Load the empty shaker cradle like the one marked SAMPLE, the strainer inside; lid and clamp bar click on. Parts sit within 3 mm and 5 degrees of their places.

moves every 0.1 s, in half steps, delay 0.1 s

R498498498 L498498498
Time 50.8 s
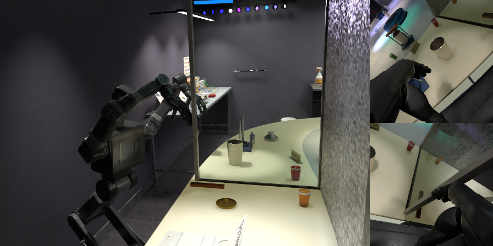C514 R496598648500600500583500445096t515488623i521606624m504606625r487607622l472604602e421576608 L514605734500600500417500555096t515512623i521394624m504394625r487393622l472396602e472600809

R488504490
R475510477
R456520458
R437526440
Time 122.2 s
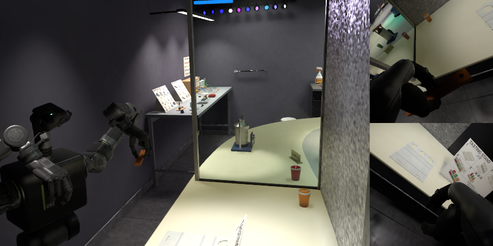C514 R401616483500600500597500474028t515525625i524568626m506568625r490540566l479540559e320598443 L451620588500600500400500505019t515472624i524437625m507437625r490457556l478459551e430589666

B498523501
B498530501
L505500507498500500500 B497537501
B497544502
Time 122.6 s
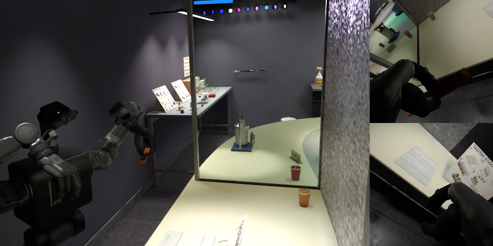C514 R406616492500600500597500475028t515525625i524568626m506568625r490540566l479540559e325598451 L456620597500600500400500505019t515472624i524437625m507437625r490457556l478459551e434589674

B496549502
L500500502 B496554502
B496559502
B495563502
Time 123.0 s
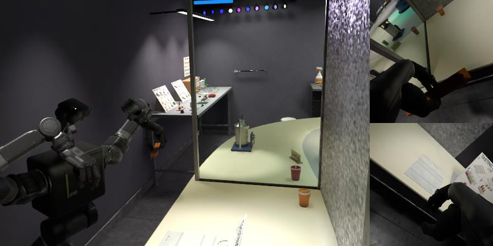C514 R418616510500600500597500475028t515525625i524568626m506568625r490540566l479540559e336598468 L467620616500600500400500504019t515472624i524437625m507437625r490457556l478459551e444589692

B495566502
B495568502
B495569502
B494570502
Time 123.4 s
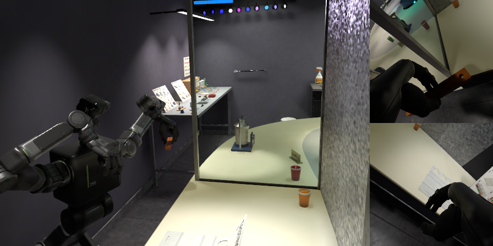C514 R433616535500600500597500476028t515525625i524568626m506568625r490540566l479540559e351598491 L481620641500600500400500503019t515472624i524437625m507437625r490457556l478459551e457589715

B494569503
B495567503
B495566502
Lt502486496m499506498 B495563502
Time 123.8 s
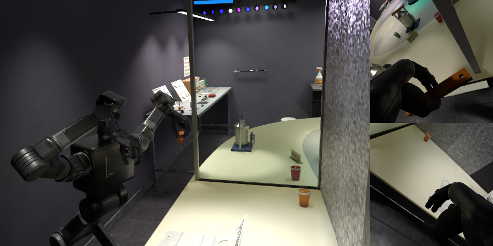C514 R448616560500600500597500476028t515525625i524568626m506568625r490540566l479540559e366598516 L495620666500600500400500503019t515472624i524437625m507437625r490457556l478459551e471589741

B495560502
B496554502
B497549502
B497543502
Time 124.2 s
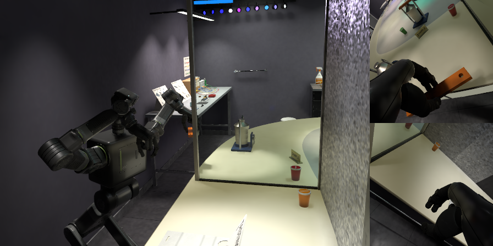C514 R461616582500600500597500477028t515525625i524568626m506568625r490540566l479540559e379598537 L507620689500600499400500502019t516472624i524437625m506437625r490457556l478459551e483589764

B497536501
B498530501
B498523501
B499515500
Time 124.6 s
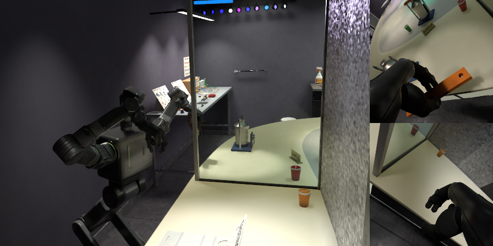C514 R468616595500600500597500477028t515525625i524568626m506568625r490540566l479540559e388598551 L514620701500600500400500502019t516472624i524437625m506437625r490457556l478459551e491589777

B499507500
hold
hold
hold
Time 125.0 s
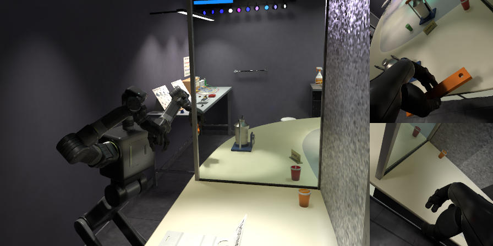C514 R469616597500600500597500477028t515525625i524568626m506568625r490540566l479540559e389599555 L516620704500600500400500502019t516472624i524437625m506437625r490457556l478459551e492589781

hold
L522496513500502500500
L542490526500506500500
L567486543500510500500
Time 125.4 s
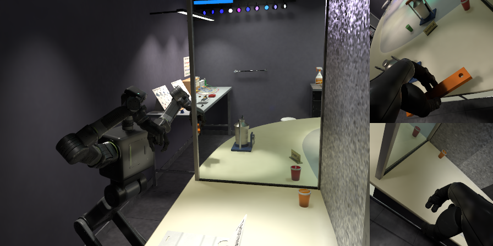C514 R469616597500600500597500477028t515525625i524568626m506568625r490540566l479540559e390598555 L518619705500600500400500503019t516472624i524437625m506437625r490457556l478459551e493590782

L585484554500512500500
L596484561500514500500
L596484563500516500500
L594484565502516498500
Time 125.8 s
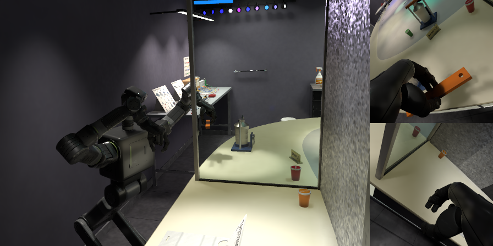C514 R469616597500600500597500477028t515525625i524568626m506568625r490540566l479540559e390598555 L535617716499600499401499512019t516472624i524437625m506437625r490457556l478459551e498604787

L593484567502514498500
L591486568502510498500
L589488570
L589488570502502498500
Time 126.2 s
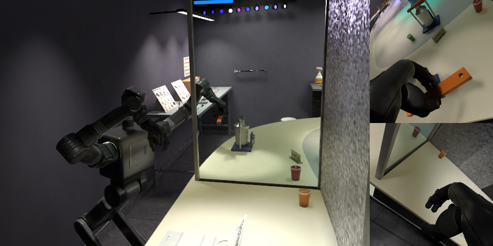C514 R469616597500600500597500477028t515525625i524568626m506568625r490540566l479540559e390598555 L554614730499600500402499520019t516472624i524437625m506437625r490457556l478459551e500614788

L591488572
L591488570502502500500e507486491
L591488568502504498500e510476486
L590492564500506498500t501487496m500506498e508468485
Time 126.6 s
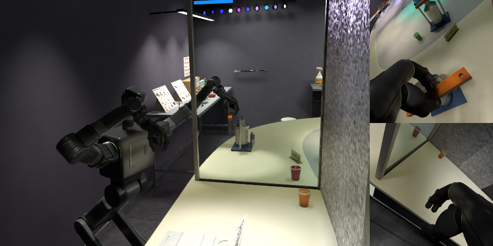C514 R469616597500600500597500477028t515525625i524568626m506568625r490540566l479540559e390598555 L572613745499600500402499522019t516472624i524437625m506437625r490457556l478459551e501614788

L584498561500508498500
R497500496 L563510543502510498500
L538516525502510498500
L517512508
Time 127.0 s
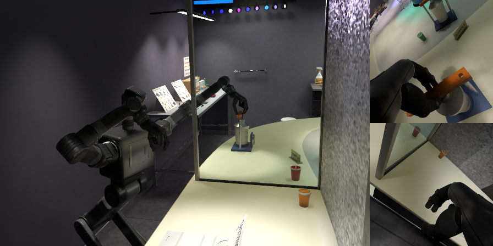C514 R469616597500600500597500477028t515525625i524568626m506568625r490540566l479540559e390598555 L587614756499600500404499528019t516472624i524437625m506437625r490457556l478459551e503608784

hold
hold
L498496498500500498500
L498496498
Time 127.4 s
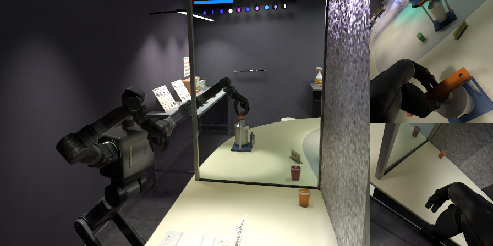C514 R469616597500600500597500477028t515525625i524568626m506568625r490540566l479540559e389598555 L588616756499600500404499529019t516472624i524437625m506437625r490457556l478459551e504608784

hold
L497498496500500498500
L497504492499502496500
L497508492499504496500
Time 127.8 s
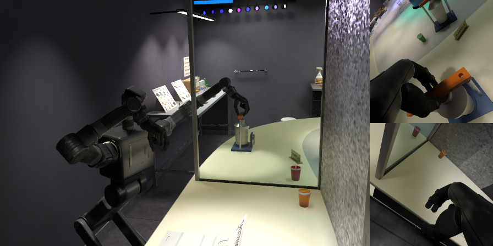C514 R469616597500600500597500477028t515525625i524568626m506568625r490540566l479540559e389598555 L588616756500600500404501529019t516472624i524437625m506437625r490457556l478459551e504609784

L497510494
L498510498
L498512498
L500508498
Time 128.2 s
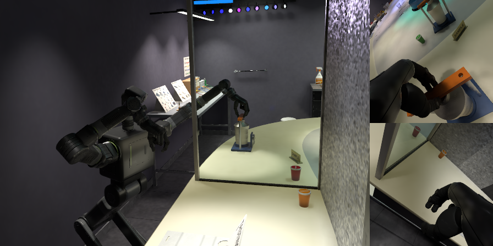C514 R469616597500600500597500477028t515525625i524568626m506568625r490540566l479540559e390598555 L588618756502600500405502531019t516472624i524437625m506437625r490457556l478459551e504612785

hold
hold
hold
L500500498t501476492i499512496m500511496r500501501l500500501
L500504498t503463484i497519493m499517492
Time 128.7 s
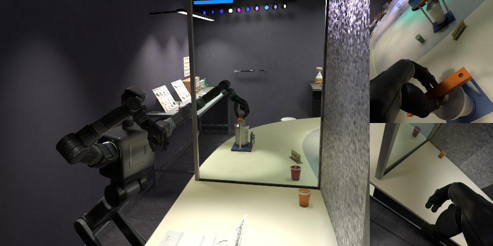C514 R469616597500600500597500477028t515525625i524568626m506568625r490540566l479540559e390598555 L588619756502600500405502531019t516472624i524437625m506438625r490457556l478459551e504613786

L498510498t504458479i497522491m499520490
L498516498t505457479i496522491m499520490r500499499
L500524498t505458479l500500499
L500528498
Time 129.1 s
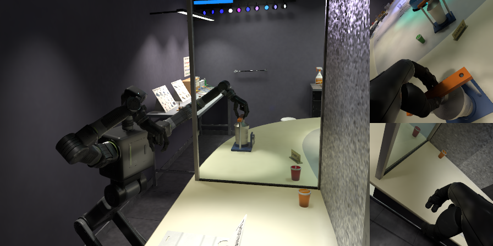C514 R469616597500600500597500477028t515525625i524568626m506568625r490540566l479540559e390598555 L588620756503600499405503531017t516471624i524438625m510438625r490457556l478459552e504615786

L500532498m495520490
L502534498
hold
L502530500
L502522500
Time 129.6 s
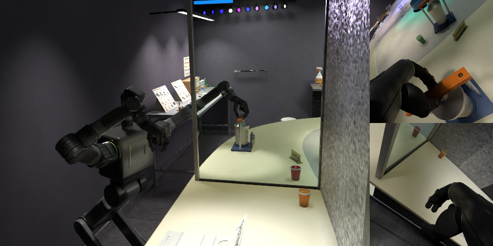C514 R469616597500600500597500477028t515525625i524568626m506568625r490540566l479540559e390598555 L588620755504600499405504531017t515470624i522438625m510438625r490457556l478459551e504616787

L502512500
L502502498
L502494498
L502490498
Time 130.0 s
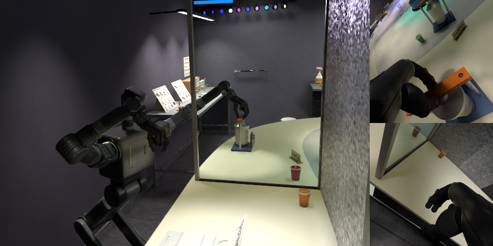C514 R469616597500600500597500477028t515525625i524568626m506568625r490540566l479540559e390598555 L588620755502600499405502531017t515470624i522438625m510438625r490457556l478459551e504614786

L500488498
hold
hold
L500494498t502477492i499512496m497511495
L500496498t500499500i500501500m500501500
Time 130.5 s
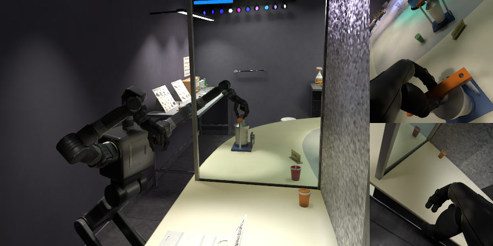C514 R469616597500600500597500477028t515525625i524568626m506568625r490540566l479540559e390598555 L588620756501600500405501531017t515471624i522438625m510438625r490457556l478459551e504613786

L500498498t500501500i500499500m500499500
Lt500501500i499498500m501498500
Lt500501499i499498499m501498499
L498498498t500501500i499497500m501497500
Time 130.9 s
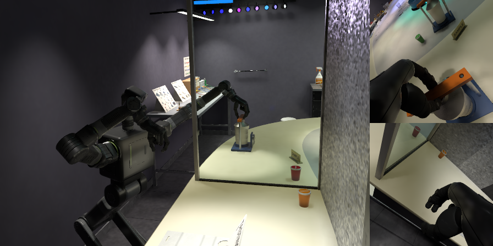C514 R469616597500600500597500477028t515525625i524568626m506568625r490540566l479540559e389598555 L588620756502600500405502531023t516474624i522436625m510436625r490457556l478459551e504614786

Lt500506500i500492500m500492500r500502504l500500502
Li501493500r500501503l501501503
Lt500503500m498495500r500502507l501502506
Lm498498500r500500504
Li501499500m498499500r500500504l500500503
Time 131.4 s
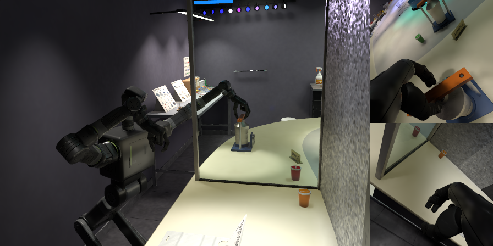C514 R469616597500600500597500477028t515525625i524568626m506568625r490540566l479540559e390598555 L588620756502600500405502531035t515479624i523429625m509429625r490458560l478460554e504614786

L498496498m498500500r500500502l500500502
Lr500500502
hold
L497498496r500501501l501500501
hold
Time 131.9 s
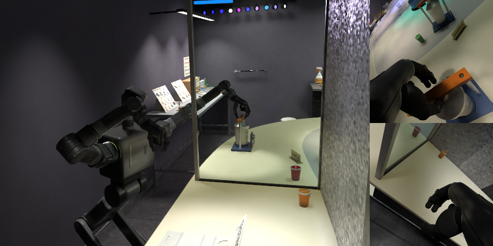C514 R469616597500600500597500477028t515525625i524568626m506568625r490540566l479540559e390598555 L588619756502600500405502531036t515479624i524428625m506428625r490459565l478461558e504614786

L498498498r500501501
L498488498t500505500i500494500m500494500l500500501
L498470498t500511500i500489500m500488500
L493456493t500516500i500484500m500484500
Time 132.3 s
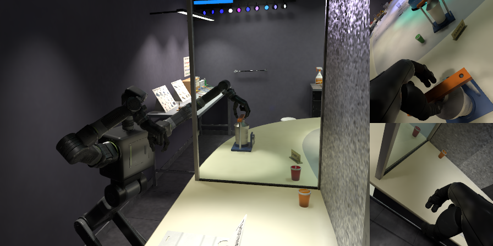C514 R469616597500600500597500477028t515525625i524568626m506568625r490540566l479540559e390598555 L588618755502600499405502531041t515481624i524425625m506425625r490460566l479461559e504613786

L485456482500502500500t500517500i500483500m500483500
L470464464500506500500
L453470442500508500500
L439476426500510500500
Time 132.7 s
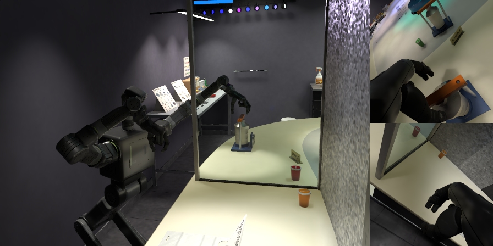C514 R469616597500600500597500477028t515525625i524568626m506568625r490540566l479540559e389598555 L584611751502600499406502533078t515499624i524406625m506406626r490460566l479461560e503608784

L431480417500512502500
L434486421500514502500
L441490430500514502500
L447492439500514502500
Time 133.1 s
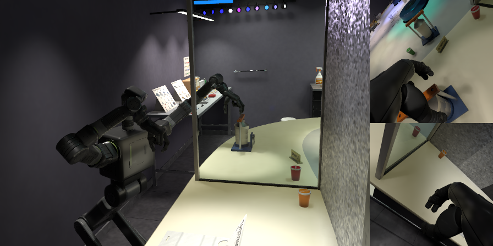C514 R469616597500600500597500477028t515525625i524568626m506568625r490540566l479540559e390598555 L571608735501600500409501541080t515500624i524406625m506406626r490460566l479461560e501607785

L449490439500514502500
L453488444500512502500
L461490453500510500500
L473492468
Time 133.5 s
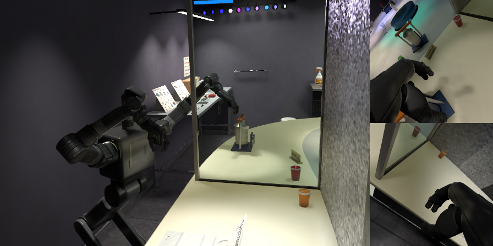C514 R469616597500600500597500477028t515525625i524568626m506568625r490540566l479540559e390598555 L561606724500600500413500549080t515500624i524406625m506406626r490460566l479461560e501604785

L488496484498502500500
hold
hold
hold
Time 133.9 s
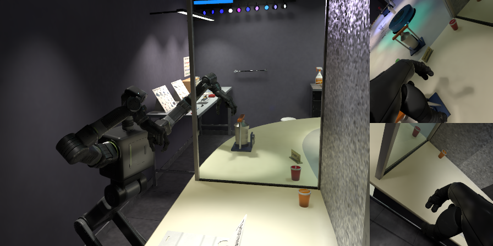C514 R469616597500600500597500477028t515525625i524568626m506568625r490540566l479540559e390598555 L559605721501600500414501550080t515500624i524406625m506406626r490460566l479461560e500603784

hold
hold
hold
hold
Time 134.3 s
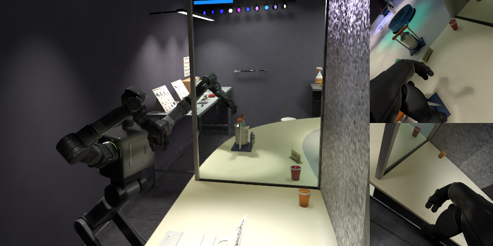C514 R469616597500600500597500477028t515525625i524568626m506568625r490540566l479540559e390598555 L559606721500600500414501550080t515500624i524406625m506406626r490460566l479461560e500603784

hold
hold
hold
hold
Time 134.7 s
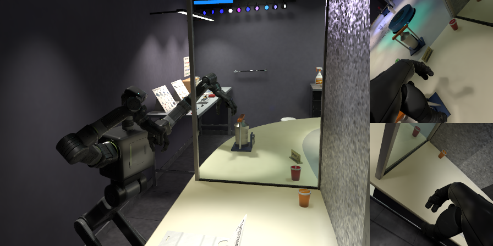C514 R469616597500600500597500477028t515525625i524568626m506568625r490540566l479540559e390598555 L559606721500600500414501550080t515500624i524406625m506406626r490460566l479461560e500603784

done
